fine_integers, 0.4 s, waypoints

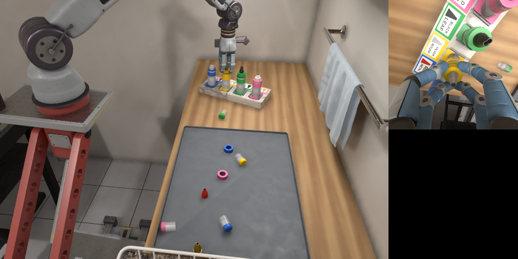R 659 -479 131, 1 0 -100, -96 -28 -1, 13, tips 19 -15 146, 18 15 146, -18 4 145, -18 -4 145. Base. Camera -582 -596 739, 78 17 -60, 20 -98 -1
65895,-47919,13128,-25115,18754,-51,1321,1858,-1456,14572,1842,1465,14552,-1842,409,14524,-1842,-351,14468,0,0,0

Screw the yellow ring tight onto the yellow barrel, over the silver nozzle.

66213,-47884,13007,-15673,27178,-41,14,1799,-135,13991,1842,-569,13674,-1842,-1430,13500,-1842,1472,13453,13,0,3
